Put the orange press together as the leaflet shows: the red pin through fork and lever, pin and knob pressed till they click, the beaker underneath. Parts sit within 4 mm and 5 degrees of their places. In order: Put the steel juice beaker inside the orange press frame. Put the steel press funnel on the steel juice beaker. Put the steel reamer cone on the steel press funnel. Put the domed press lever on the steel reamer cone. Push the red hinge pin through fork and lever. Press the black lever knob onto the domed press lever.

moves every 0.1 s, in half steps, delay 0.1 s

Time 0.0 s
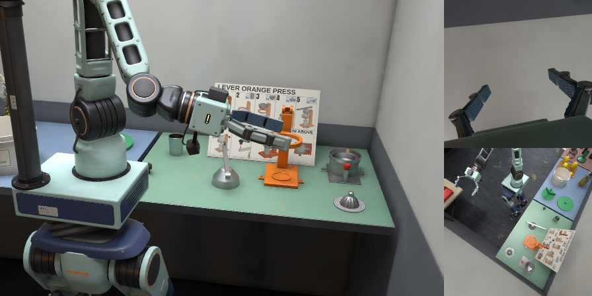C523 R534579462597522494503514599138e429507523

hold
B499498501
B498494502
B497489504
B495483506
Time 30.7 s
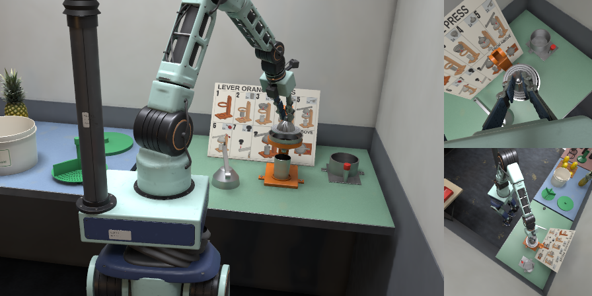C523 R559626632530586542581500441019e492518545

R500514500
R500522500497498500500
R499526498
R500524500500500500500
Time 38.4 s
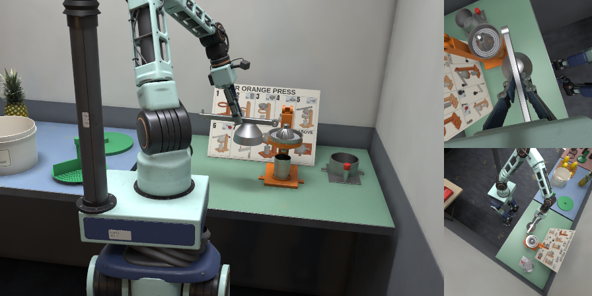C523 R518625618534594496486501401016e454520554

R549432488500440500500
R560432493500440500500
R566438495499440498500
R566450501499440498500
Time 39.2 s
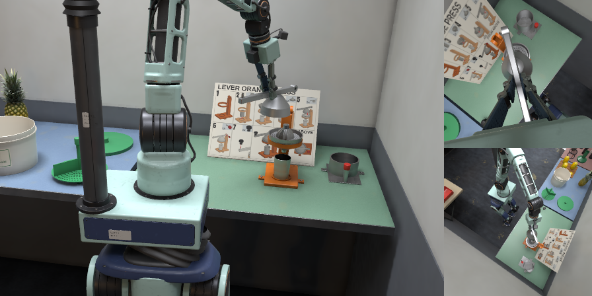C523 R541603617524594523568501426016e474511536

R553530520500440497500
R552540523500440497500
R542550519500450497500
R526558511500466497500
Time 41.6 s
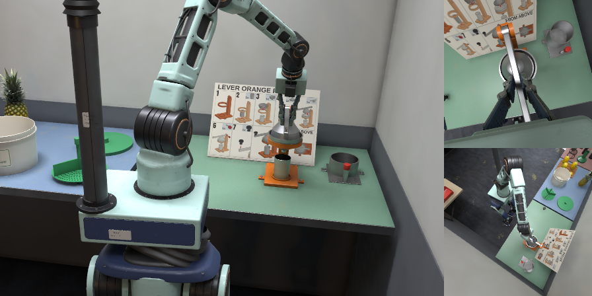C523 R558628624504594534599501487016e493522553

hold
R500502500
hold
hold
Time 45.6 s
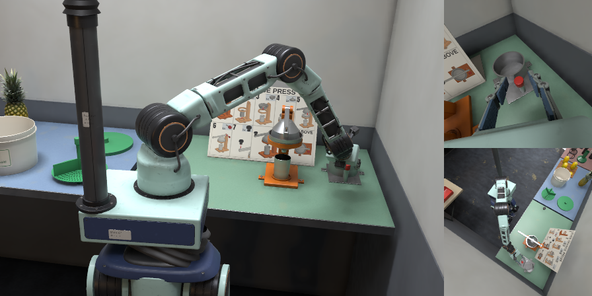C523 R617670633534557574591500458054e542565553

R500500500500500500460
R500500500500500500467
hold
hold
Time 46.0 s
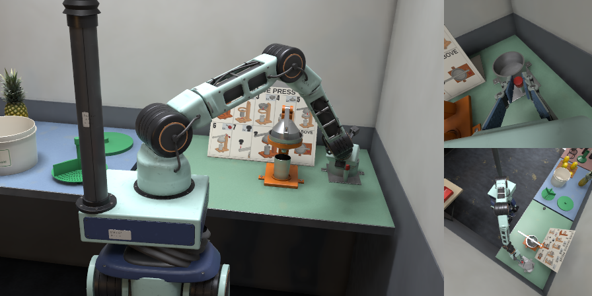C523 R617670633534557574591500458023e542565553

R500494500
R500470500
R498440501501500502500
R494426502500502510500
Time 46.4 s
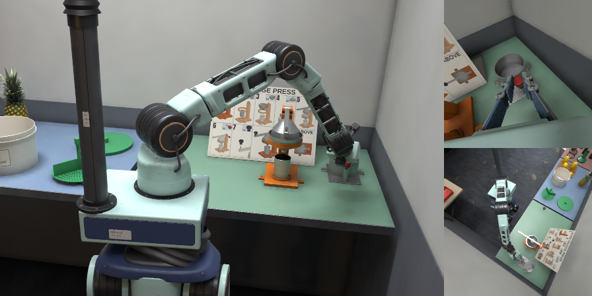C523 R617667633534557574591500458022e541563552

R486430508500502520500
R475442516500504533500
R473458518500506543500
R470470520500506547500
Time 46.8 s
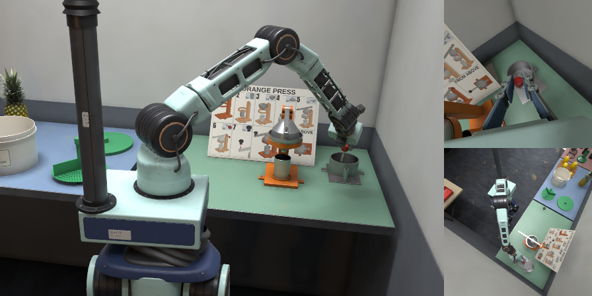C523 R613651635525563573588517456022e536553551

R469474518500508550500
R468474517500508550500
R468474517500508550500
R466474518500508550500
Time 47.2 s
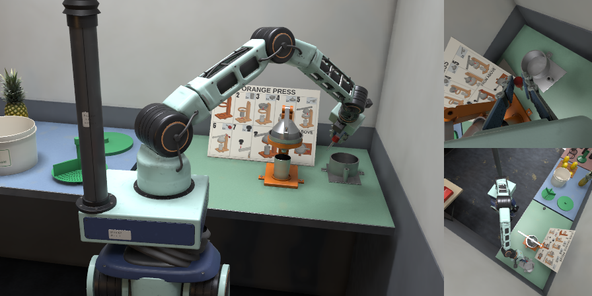C523 R606645639504569572574547451022e534554555

R466474518500506550500
R469472518502506549500
R470474517502508549500
R467474520502508549500
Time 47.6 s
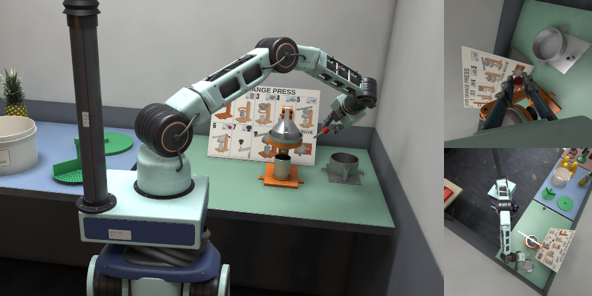C523 R600640642484568572552568448022e537560556

R466472521502508549500
R467472520502506549500
R468472517502506549500
R469472518502508549500
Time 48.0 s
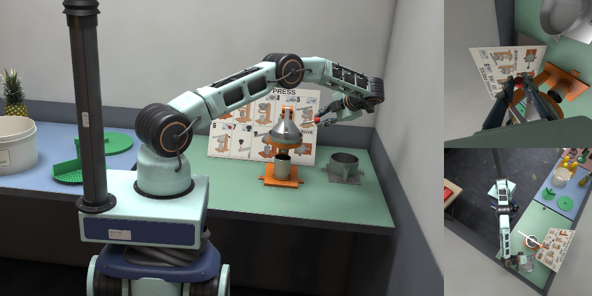C523 R592633647463557573517582445022e542570556

R470472517500508547500
R482484509500504530500
hold
R498498501
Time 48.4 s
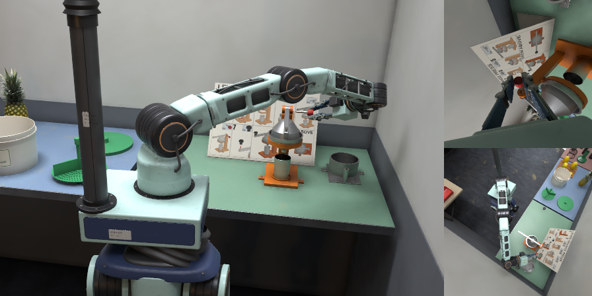C523 R587629649452545575492583445022e545579555

hold
hold
hold
R497498502502500499500
R492496503
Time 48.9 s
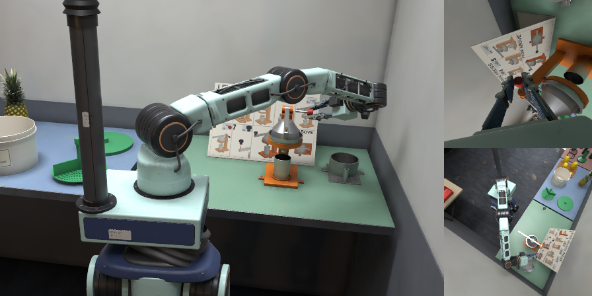C523 R587628649452545575492583445022e545580555

R490498503
R490500503
R488500501
R486500501
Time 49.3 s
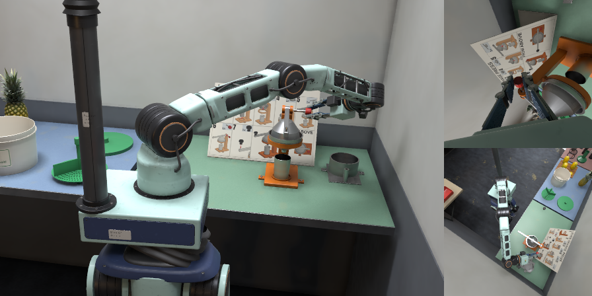C523 R585628650452545575492584446022e544576555

hold
R497502502499500498500
R500502500
hold
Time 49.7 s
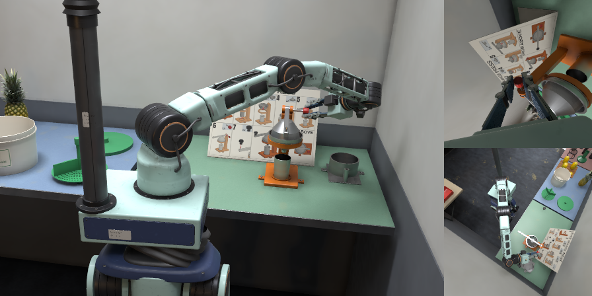C523 R583628650452545575493583445022e543573556

R500500500
R490500503
R478500504
R471500504
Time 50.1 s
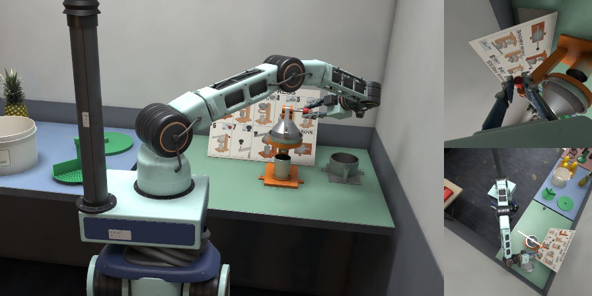C523 R582628650452545575493583445022e542571556

R471500504
R464500505e482472509
R464500505e481476512
R455500507
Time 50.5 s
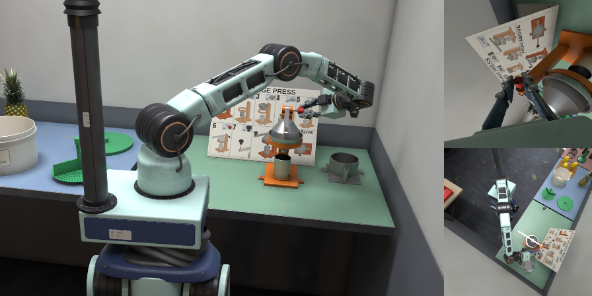C523 R578628651454545576492584446022e539564556

R458500507
R469502506
hold
R490502503
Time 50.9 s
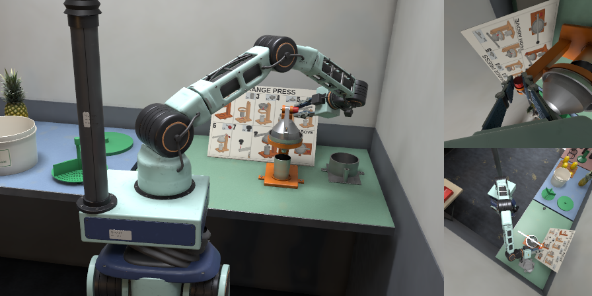C523 R574628651455546576492584446022e536559557

R498502501
R501502502
hold
hold
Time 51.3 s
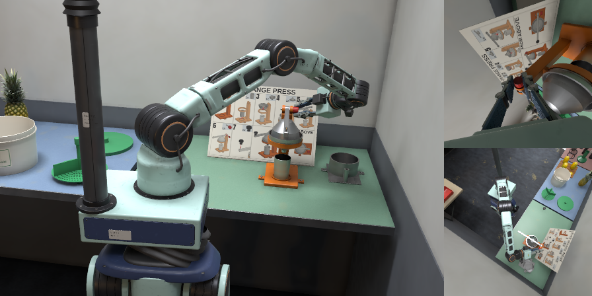C523 R574628651452545575493583445022e537562557

R498502501500500500540
R498502501500500500540
R500500500500500500540
R500498500500500500536
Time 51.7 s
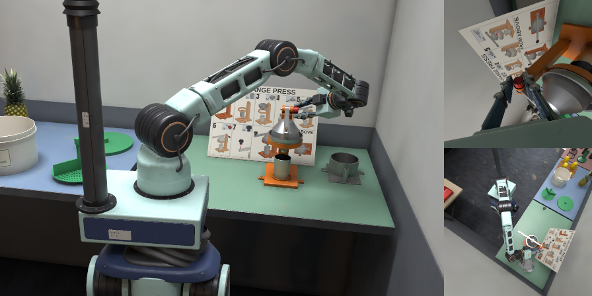C523 R574628651452545575493583445032e537562557

hold
hold
R506498498
R530486480502498499500
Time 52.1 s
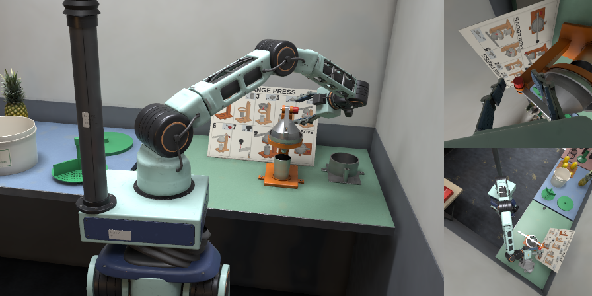C523 R574628651452545575493583445068e537562557

R547470462500496497500
R515444464502492489500
R466426478503486480500
R428426487503482478500
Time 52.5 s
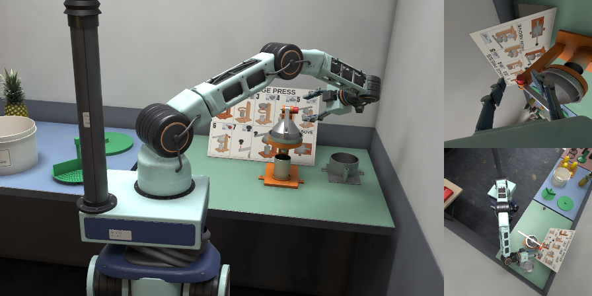C523 R580623646452546574496584445068e539561554

R416442488502482479500
R407466490500482480500
R398486491501484482500
R394500492501486484500e430436493
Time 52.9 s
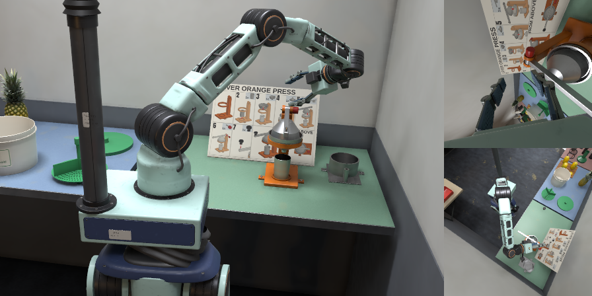C523 R564609643451552570516584448068e525540552

R396510491500486487500
R397518493500488487500
R396524495500488487500
R398526494500488487500
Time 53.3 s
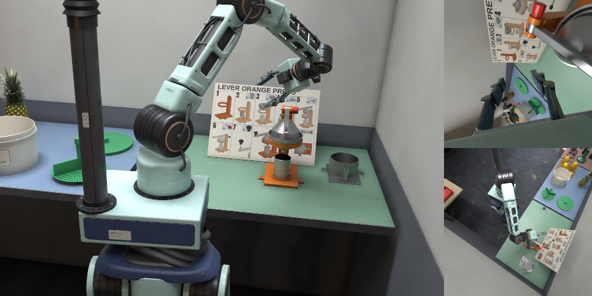C523 R538611641451558565533582452068e511527549

R398530494500488487500
R398532494499486486500
R400534493500486483500
R402538493500484480500
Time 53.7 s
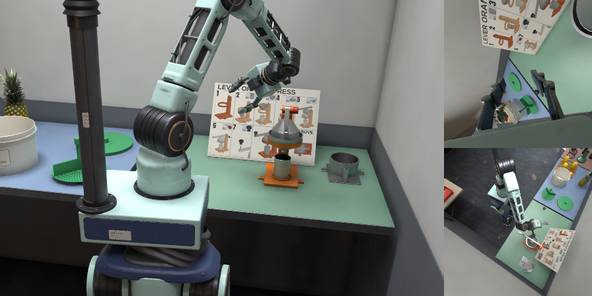C523 R515617639452562562545578457068e500521546

R404542492502482479500
R404544492502480476500
R404546492502478473500
R407550493503476470500
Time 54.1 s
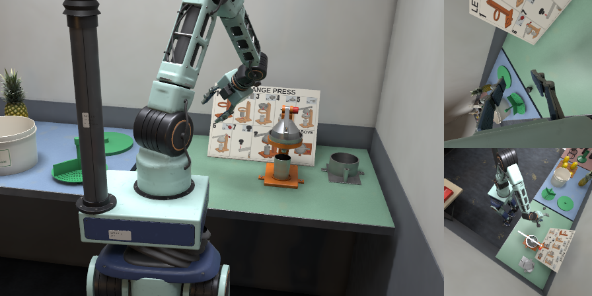C523 R494627638455569557563569465068e492517544

R408552491502474469500
R410554490502472466500
R411558492504472465500
R413562491504470462500
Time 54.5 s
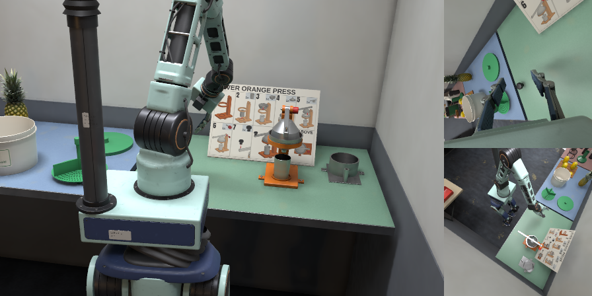C523 R473638636463578550583552481068e485516546

R418560491504470462500
R428552491505474466500e472512533
R441544492502478473500e456512531
R446540491501478474500e429512529
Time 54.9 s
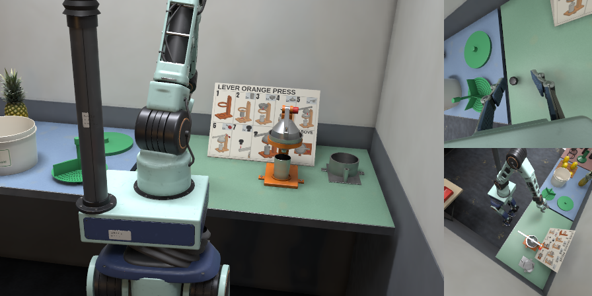C523 R455651634475585547596527502068e479519553

R448538494502480476500e404512522
R451536494503482478500e394516515
R452532496503482478500
R460526497503486480500
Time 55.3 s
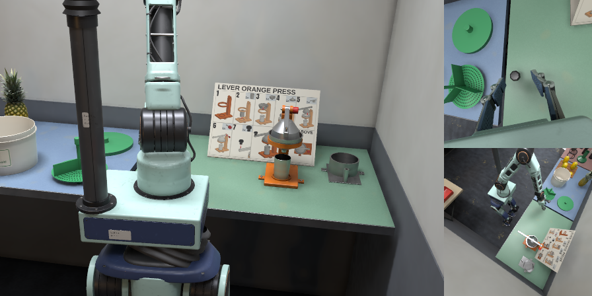C523 R444660632483588545598510518068e460522558

R477514500503492488500
hold
hold
hold
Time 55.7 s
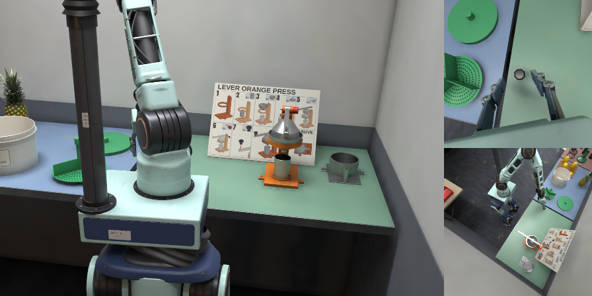C523 R438664632489589545597500525068e446525558

R495506504500520500500
R493516510500538500500
R492536513500532500500
R498554517500514500500
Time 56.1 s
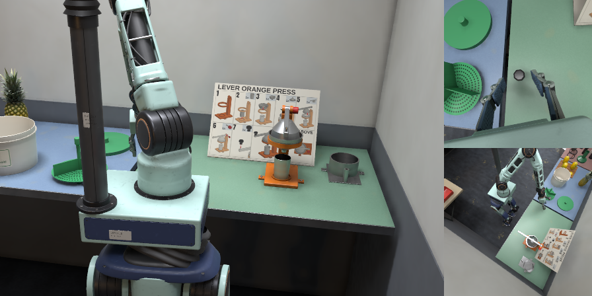C523 R438665633495589546599500511068e439527557

R502554516500504500500
R500546513
R499540508
R499536508
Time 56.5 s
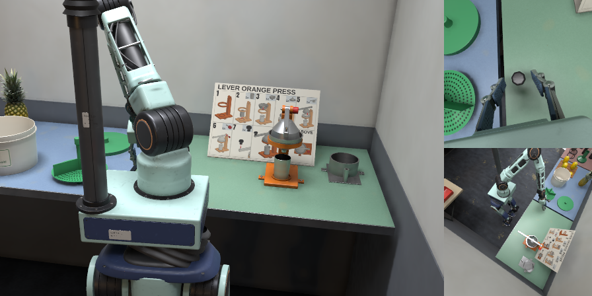C523 R438676636498589546600500504068e430537563

R499522506
hold
hold
hold
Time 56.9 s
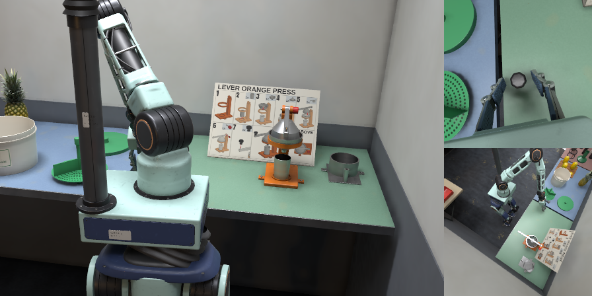C523 R437681637498589546600500504068e426542566

R500500500500500500460
R500500500500500500460
R500500500500500500460
R500500500500500500464
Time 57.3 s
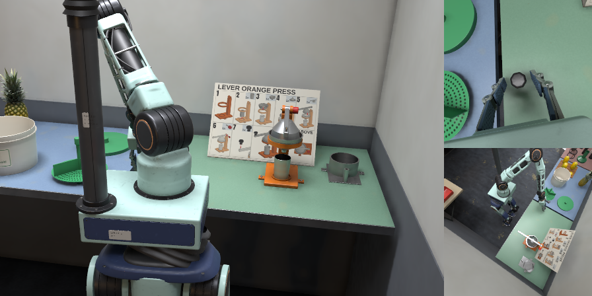C523 R437681637498589546600500504059e426542566

hold
hold
R502494499
R506470498
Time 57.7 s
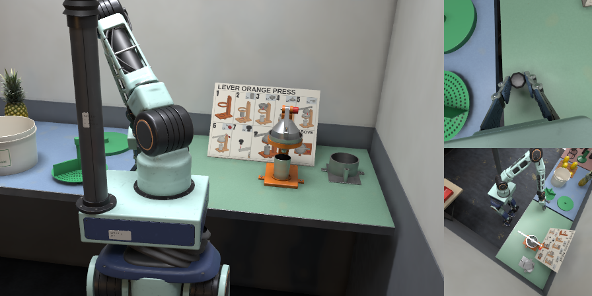C523 R437681637498589546600500504036e426542566

R514442495500502500500
R536436485500506500500
R559444475500508500500
R577450469500510500500
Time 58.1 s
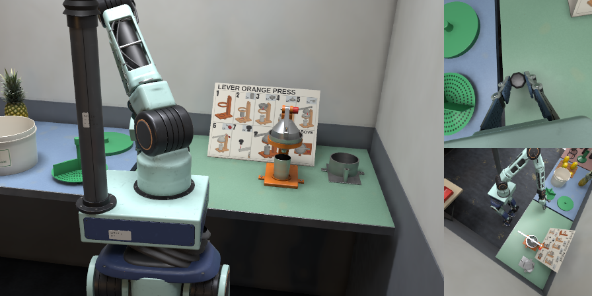C523 R441671635499589546600500502035e433533561

R582452466500512500500
R582454466500512500500
R583454467499512498500
R583454467497512500500
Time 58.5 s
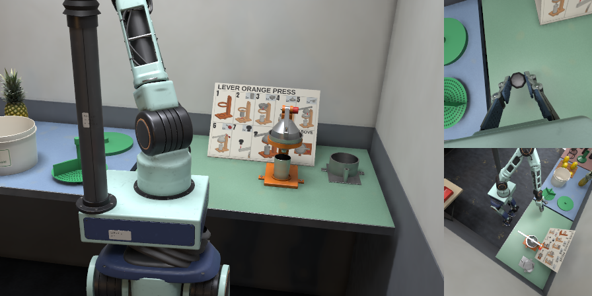C523 R459660628503588547600500494035e445522554

R580456467498512501500
R568462474500510500500
R556470478500508500500
R547474480500508500500
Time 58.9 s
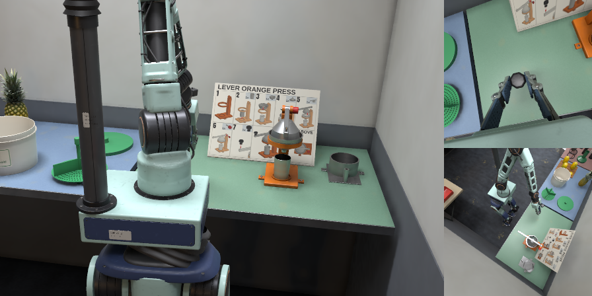C523 R476650622506589546599501486035e462514544

R546476481500508500500
R544474482499506498500
R544476482497506500500
R546476481498506501500
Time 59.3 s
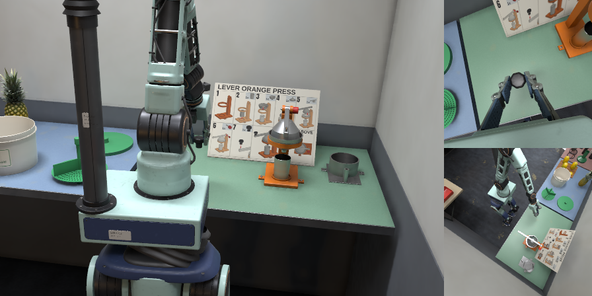C523 R486645618509588546598500480035e474511536

R547474480500506503500
R546474481501506502500
R547474482500508500500
R545474484500508500500
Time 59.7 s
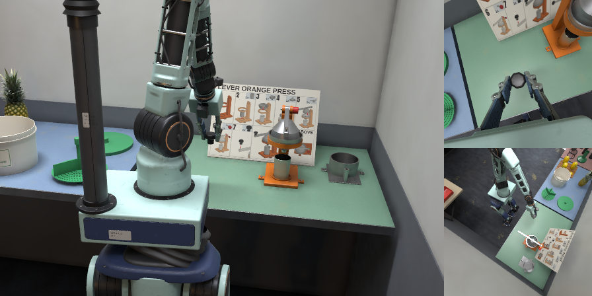C523 R496639613511589545597501476035e482509526

R536480485
R530484487500504500500
R527484490
R527484490500504500500
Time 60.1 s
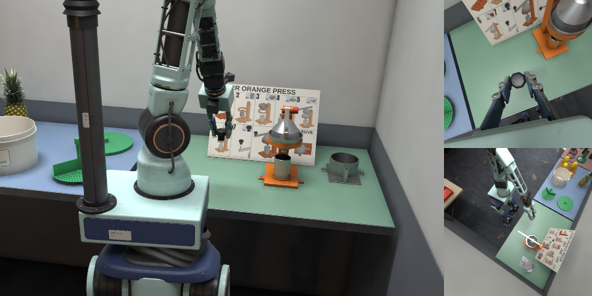C523 R505634610513589545596501471035e483508520

R530484490500504500500
R532482489500504500500
R535478486500506500500
R540476483500506500500
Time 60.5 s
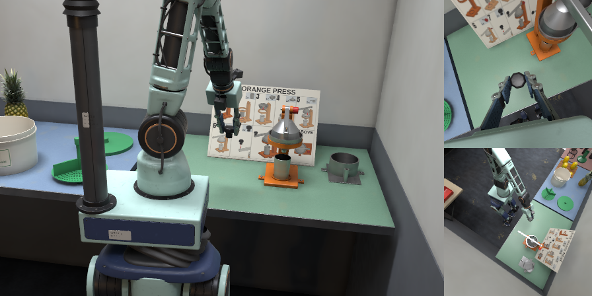C523 R511631608514589544595501469035e483508516

R544476482500506500500
R550472480500508500500e524504462
R565464473500510500500e542508446
R579456468500512500500e555516433
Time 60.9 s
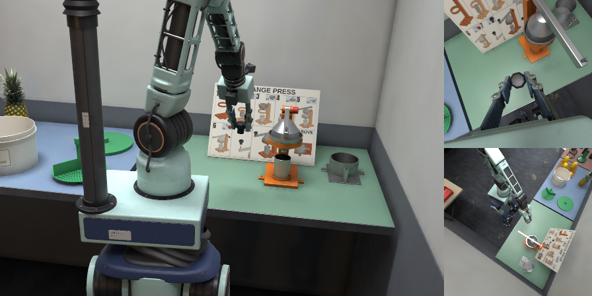C523 R521625604516589543593501464035e487508508

R586452465500512500500e560524427
R585454466500512500500e561532429
R583456467500512500500e562538433
R576466471499512498500e557538447
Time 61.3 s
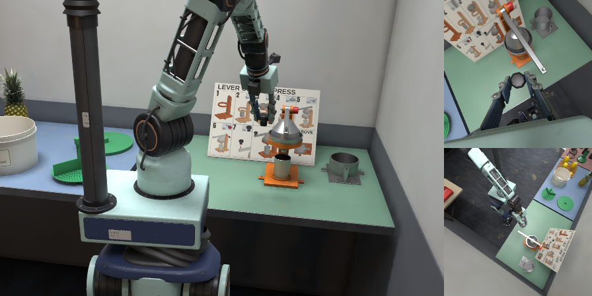C523 R536616598519589542590501457035e501514492

R562488476499510498500e548532464
R541508484499506498500e532520483
R518510494
hold
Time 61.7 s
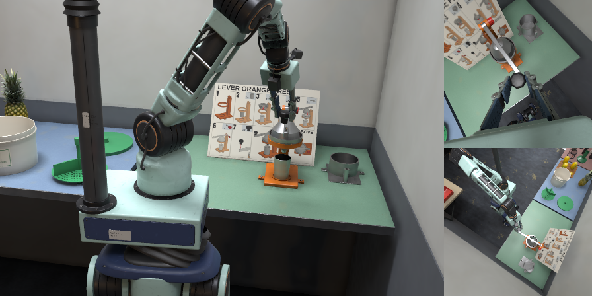C523 R552611592522589540587501450035e512521484

hold
hold
R501506504
R502514506502500499500e512508503
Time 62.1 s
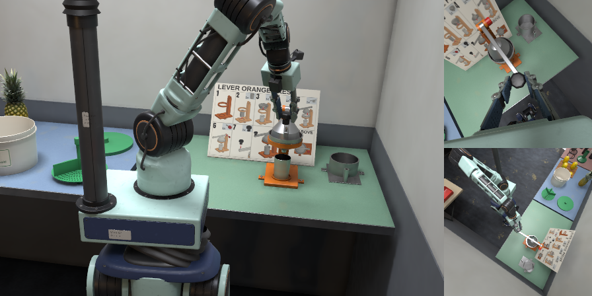C523 R553612591523589540587500450035e512521484

R504514509e517512500
R506510508e518510501
R505508506e514506505
R504508505
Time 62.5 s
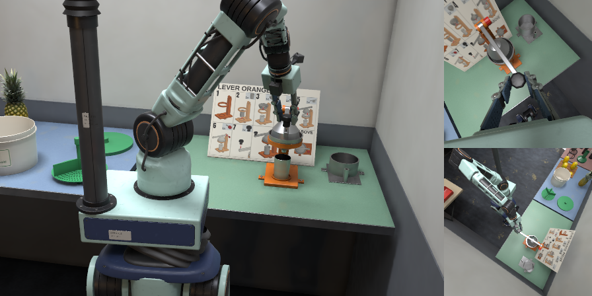C523 R554614593523588541587500450035e515523485

R501506502
R500506500
R497508500
R497508500
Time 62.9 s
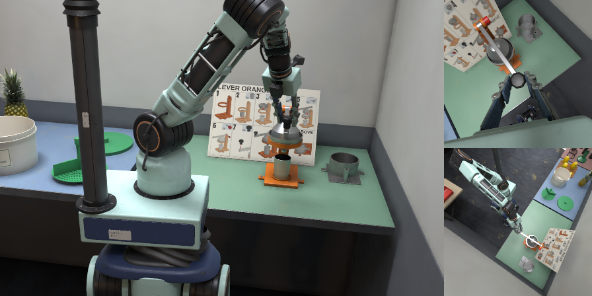C523 R554616594523588541587500450035e516523486

R500506500
hold
hold
hold
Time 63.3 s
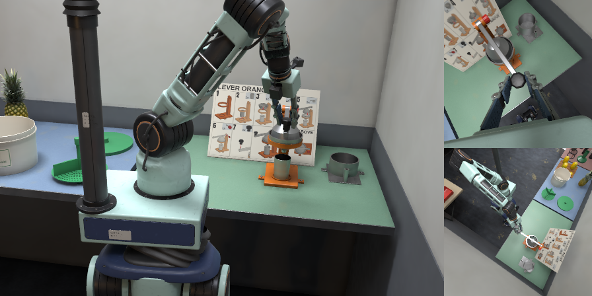C523 R554617594523588541587500450035e516523486

R500508500
R501516502
R501518502
R501522502
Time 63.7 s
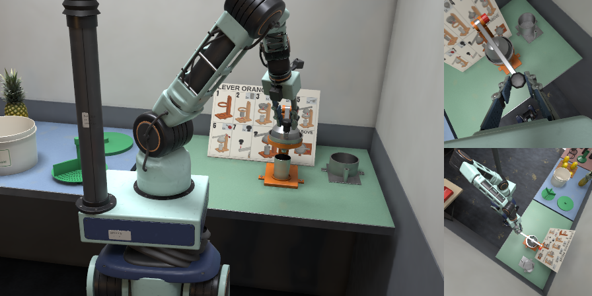C523 R554618594523588541587500450035e517523487

R501522502
hold
R501510502
R498502501
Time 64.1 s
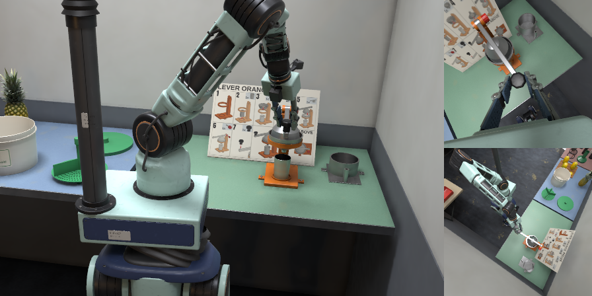C523 R554619594524588541587500450035e517523487

R497500500
hold
hold
R500500500
